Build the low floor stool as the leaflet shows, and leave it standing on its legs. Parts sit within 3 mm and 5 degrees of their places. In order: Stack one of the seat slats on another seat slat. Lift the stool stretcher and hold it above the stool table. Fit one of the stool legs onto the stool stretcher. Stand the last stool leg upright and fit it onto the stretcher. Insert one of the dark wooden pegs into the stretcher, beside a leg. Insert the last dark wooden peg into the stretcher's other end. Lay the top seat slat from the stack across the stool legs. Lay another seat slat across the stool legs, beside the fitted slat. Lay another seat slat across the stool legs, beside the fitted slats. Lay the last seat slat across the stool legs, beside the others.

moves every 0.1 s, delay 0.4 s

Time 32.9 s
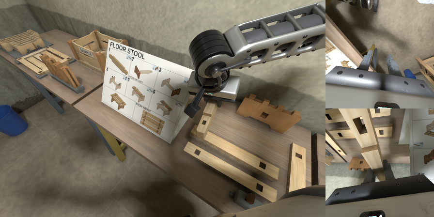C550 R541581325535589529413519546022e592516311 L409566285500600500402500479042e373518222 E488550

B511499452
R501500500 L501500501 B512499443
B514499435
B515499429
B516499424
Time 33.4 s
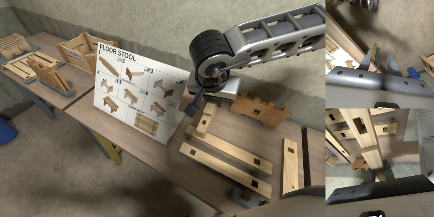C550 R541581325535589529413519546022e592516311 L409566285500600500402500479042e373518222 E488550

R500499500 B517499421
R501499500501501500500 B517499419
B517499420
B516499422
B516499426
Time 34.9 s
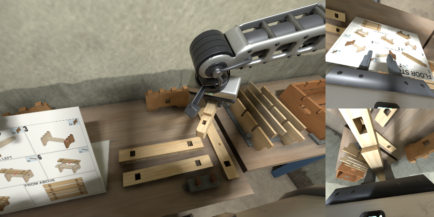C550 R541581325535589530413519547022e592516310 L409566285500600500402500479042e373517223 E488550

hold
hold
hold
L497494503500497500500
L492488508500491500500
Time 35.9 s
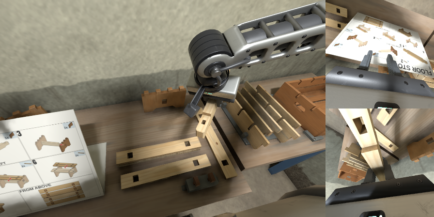C550 R541581325535589530413519546022e592516311 L407563287500600500405500470042e373517223 E488550

L461515534500457501500
L462520533501457501500
L463523532501458501500e505505527
L465528530501460501500
L467532528501462500500
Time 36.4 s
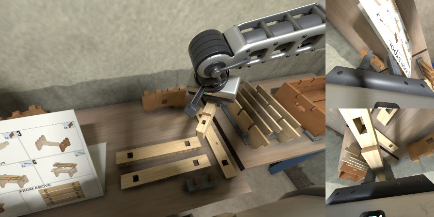C550 R541581325535589530413519546022e592516311 L387563305500600499451499413042e375512233 E488550

L469536525501464500500
L471540523501468501500
L476543519500474501500
L482543514500480501500
L490535508501487500500
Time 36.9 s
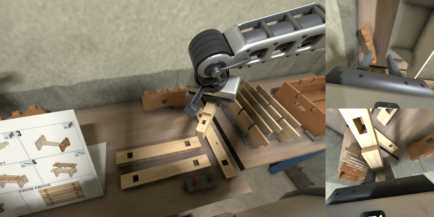C550 R541581325535589530413519546022e592516311 L369576320501600500522500403042e378514248 E488550

L496524504501494500500
L498511501
hold
L500500500
hold
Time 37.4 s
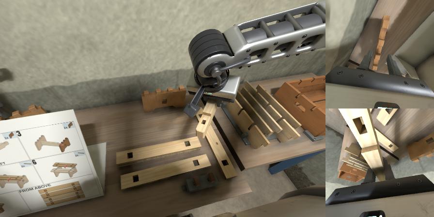C550 R541581325535589530413519546022e592516311 L359596328501600500557500418042e383524262 E488550

L500502500
L500509500
L501517500500501501500
L501523500
L500527500
L500524500
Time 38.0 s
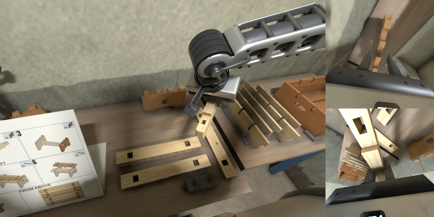C550 R541581325535589530413519546022e592516311 L359599328500600500558500418042e384526263 E488550

L500519500
L500510501
hold
L500500500
L500500499500500500460
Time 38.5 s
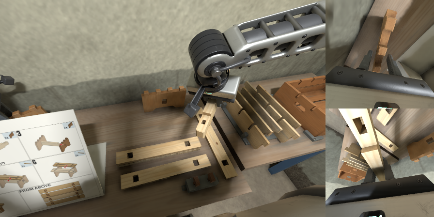C550 R541581325535589530413519546022e592516311 L359611328499600500557500418042e385531265 E488550

L500500499500500500460
L500500500500500500472
hold
hold
hold
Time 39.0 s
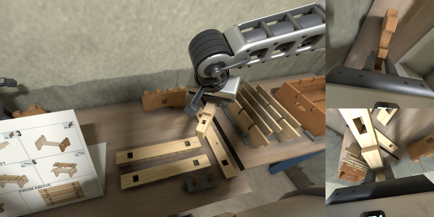C550 R541581325535589530413519546022e592516311 L359613328499600500557501418017e386533265 E488550

R493500504495492501500 L502494501500501500500
R485500509490483501500 L507487502
R478499512486472502500 L522480505500503500500
R474499514483463504500 L537478509500505500500e499479499
R472499515483459506500 L548479511
R472501515485458507500 L552482511
R472502515488456508500 L554485509
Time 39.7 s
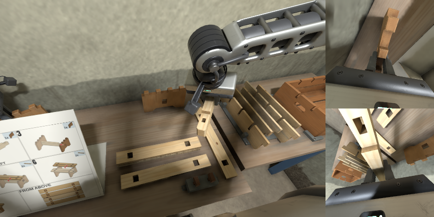C550 R538581327531591527408521534022e591516311 L360610329499600500556500417017e385531265 E488550

R472504515490456509500 L555486509500497499500
R473507514493456510500e495509504 L556487508500493499500
R473509514495456511500 L556489507500490500500e513486513
R473511515498456512500 L556491505500486500500e515487515
R472515514500456513500 L557492504500482499500e517488516
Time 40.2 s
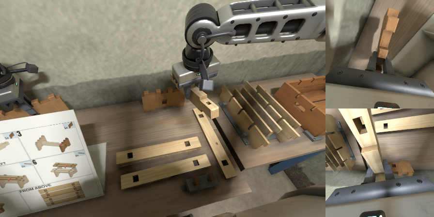C550 R523581334506599513410511458022e590519312 L385601334499600500553500415017e386522265 E488550

R472521514502456515500 L557493502500477499500
R473527514504458516500 L557496500500471500500
R476535513505462516500 L555498498501464500500
R480540510505468514500 L552501495501458500500
R488535506504480509500 L545503493500454499500e522490514
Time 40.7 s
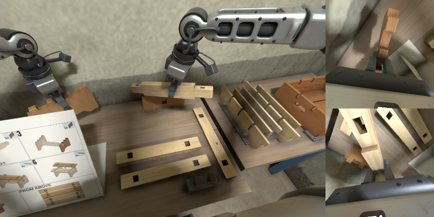C550 R508587342480598499468492406022e585526315 L415595337500600500569500428017e393516273 E488550

R495524502503491504500 L537505492500454499500e521491512
R499511500 L527506493500461500500e514496508
L518507494500471500500e506506506
R500500500 L509504497500484500500e500507502
R500500500 L502501498500494500500
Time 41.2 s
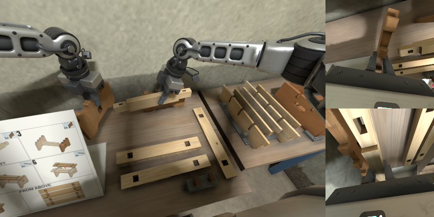C550 R497604348461591487529499404022e578541317 L442595335500600500599500487017e405511282 E488550

hold
L500499500
L501500501
L505502502500500499500
L510504503500500498500
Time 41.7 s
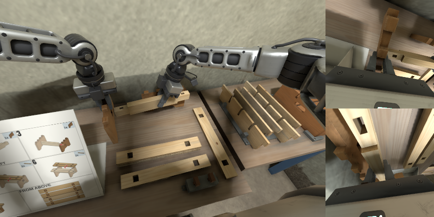C550 R497607348460591487531500405022e578543317 L451598333500600500595501531017e408511284 E488550

L514503504
L518500505
L525498507
L527499508
R500499500499500501500 L523499507
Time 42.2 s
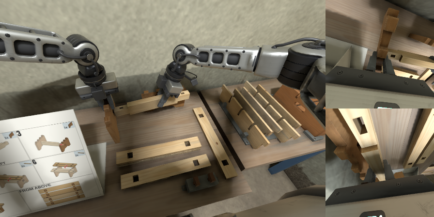C550 R497607348460591487531500405022e578543317 L453599334501600500595499531017e409512285 E488550

L517499505
L509499503
L503500501
hold
R498499499
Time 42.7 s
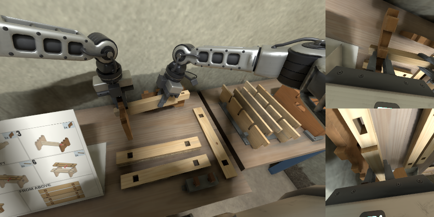C550 R497607348461591487531500405022e578543317 L464599337501600500595499531017e418514290 E488550

R498499499500500501528
hold
hold
hold
hold
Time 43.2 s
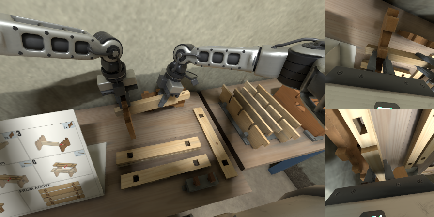C550 R497607348461591487531500405022e578543317 L466599338501600500595499531017e420514291 E488550

hold
R502494500 L500496493
R503487502500500499500 L500493485
R505478507502501495500 L500489473
R508476514503503489492 L500488465
R511482529505505479500 L500491467
R513491540508507472500 L499496476
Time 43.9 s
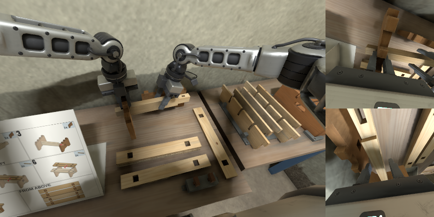C550 R497607348460591487531500405050e578543317 L467598337501600500595499531017e419514291 E488550

R510497536508507476500 L500499487
R506500524506505484500 L501500493e501497500
R504501514504503492500 L502501494
R501500506 L502500497
R500500503
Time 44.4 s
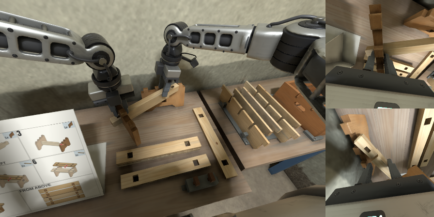C550 R501598358485599494525498403043e568533321 L467594324501600502594498534026e413507286 E488550

hold
hold
hold
L502500498499499499500
L502500498499494499500
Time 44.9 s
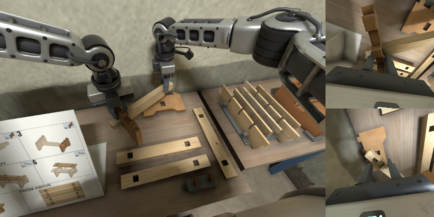C550 R503598364500600499521499402043e560532321 L466594323501600501594499535028e413506286 E488550

L500500499500489500500
L499499500500486500500
L500499500500485500500
L500499501499485500500
L500499501499486500500
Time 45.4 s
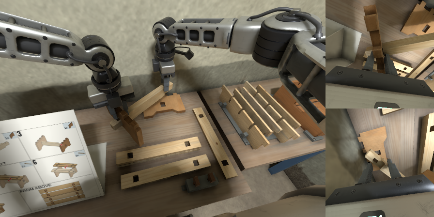C550 R503598365500600500521500402042e560532321 L467594323502600500591499542026e413506286 E488550

R500499500 L500500501500488499500
R500495500 L500500500500494499500
R500489500 L500499500500499500500
R500481500
R500476500
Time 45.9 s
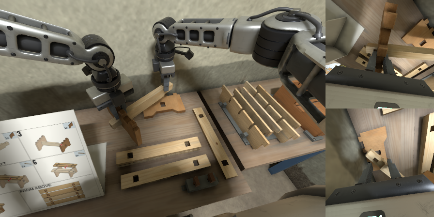C550 R503599365500600500521500402042e560532321 L466594323501600500575499566018e414505286 E488550

R500479499
R500485499
R500493500
hold
hold
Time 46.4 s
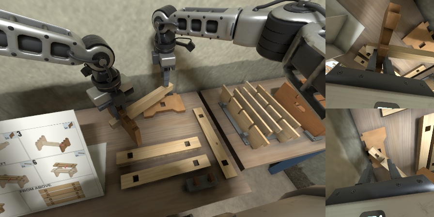C550 R503590365500600500521500402042e560528321 L466595323501600499573500568018e414505286 E488550

hold
L502496492501502500500
R500500499500499500540 L504494483501506500500
R503503498500492500540 L507495468501512500500
R506509498500484500540 L509496455500516500500
R510521499500471500520 L510497447500519500500e498485491
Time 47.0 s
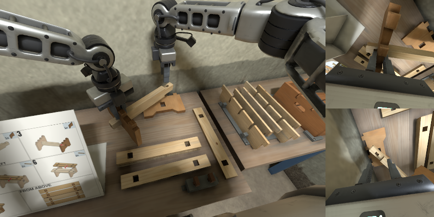C550 R503587365500600500521500402042e560526321 L466595323501600499573500568018e414505286 E488550

R513531500501461500500 L511497445500520500500
R514536501501456500500 L511498445500520500500
R514536502500455500500 L511498450500518500500
R512536505500454500500 L508500462500513500500
R511536507501454500500e498515500 L505503476500508500500
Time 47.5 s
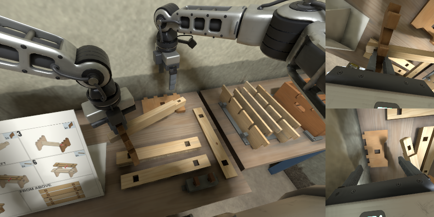C550 R505591364500600500543500410102e563528321 L470593305501600500587499550018e413500282 E488550

R510536510501455500500 L502502489500504500500
R508535511501457499500
R505529509501467499500
R503521506501479500500 L500499501500500499500
R502510503500490500500 L501499500
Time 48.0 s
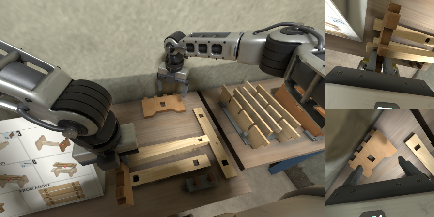C550 R512611366499600501596501471102e565538321 L475593282500600500597500524018e416495282 E488550

R501503501
hold
L500499500
R500501500
R500509500
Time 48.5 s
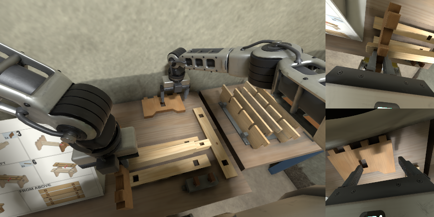C550 R515624370499600501598500521102e561545320 L475593281500600500597500523018e416496282 E488550

R499518500499500500500
R499521499
R500519500
R501512500
R500504500
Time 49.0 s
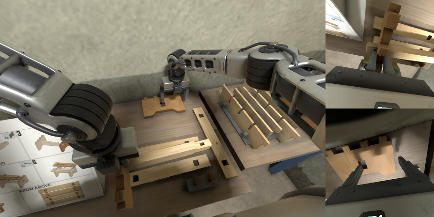C550 R515626370500600501598500521102e561546320 L475593281500600500597500523018e416496282 E488550

hold
R500500500500500500460
R500500500500500500460
R500500500500500500460
R500500500500500500490
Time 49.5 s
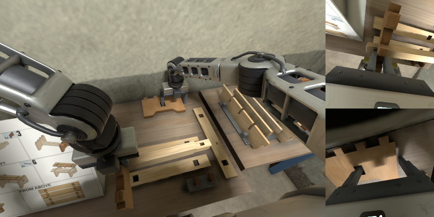C550 R514633370500600500598500521102e557550319 L475593281500600500597500523018e416496282 E488550

R500500500500500500490
R500500500500500500490
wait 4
R500496498
R499492495500502500500
R497491483500507500500
R495492468500514501500
R492494456500523501500
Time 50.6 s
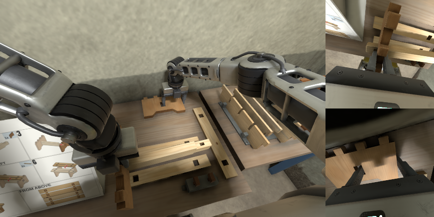C550 R514633370500600500598500521088e557550319 L475593281500600500597500523018e416496282 E488550

R488495451500532501500
R485497452499539500500
R484498458499543500500
R483498467499545501500
R483498475500545501500
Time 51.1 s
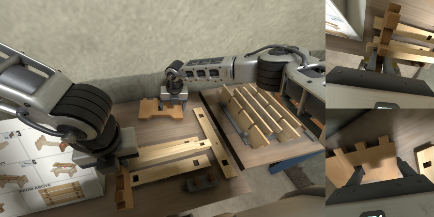C550 R512629355500600501600500495088e566546319 L475593281500600500597500523018e416496282 E488550

R483498483500545501500
R483499489500544501500
R486501495500536501500e488503501
R490503500500526500500
R494502501500514500500
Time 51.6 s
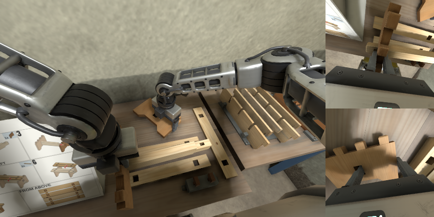C550 R504628337500600500567500425088e568546319 L475593281500600500597500523018e416496282 E488550

hold
R500499500501501501500
hold
L500499500
hold
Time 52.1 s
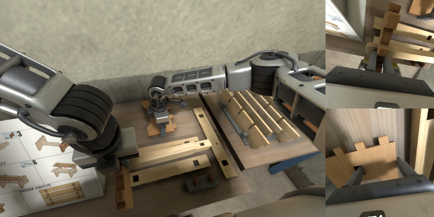C550 R498630335500600500524499403088e563549319 L475593281500600500597500523018e417496282 E488550

R500503501500500499500
R500506501
R499508500
R499508500501500500514
R500505500
hold
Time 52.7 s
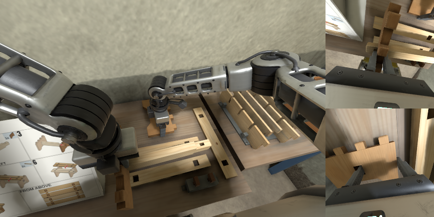C550 R498630336500600500523500403088e563549319 L475593281500600500597500523018e416496282 E488550

hold
hold
hold
R500492500
R500485500
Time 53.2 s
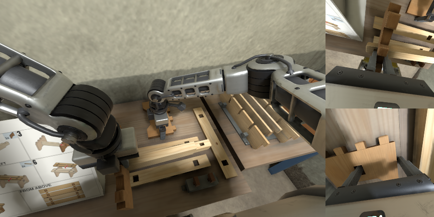C550 R498633336500600500523500403102e562551318 L475593281500600500597500523018e416496282 E488550

R501482502499500502500
R503484505498500507500
R509489513495500519500
R516494523492500531486
R521495529490500539500
R521494531491500540500
